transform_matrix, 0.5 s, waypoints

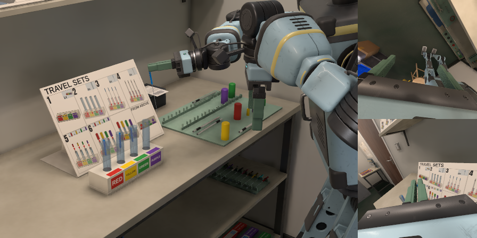R 558 -140 332, 98 13 -16, 13 -99 -5, 5. L 280 324 381, 0 0 -100, 0 -100 0, 110. Base. Camera 385 1348 807, 5 -92 -40, -100 -6 1
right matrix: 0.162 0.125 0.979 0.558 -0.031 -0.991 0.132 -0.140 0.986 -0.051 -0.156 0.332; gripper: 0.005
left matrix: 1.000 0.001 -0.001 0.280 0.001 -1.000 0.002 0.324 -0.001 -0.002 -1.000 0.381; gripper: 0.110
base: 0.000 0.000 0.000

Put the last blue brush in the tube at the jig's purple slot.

right matrix: -0.016 0.134 0.991 0.565 -0.070 -0.989 0.133 -0.132 0.997 -0.067 0.025 0.226; gripper: 0.000
left matrix: 1.000 0.000 0.000 0.280 0.000 -1.000 0.002 0.324 0.000 -0.002 -1.000 0.381
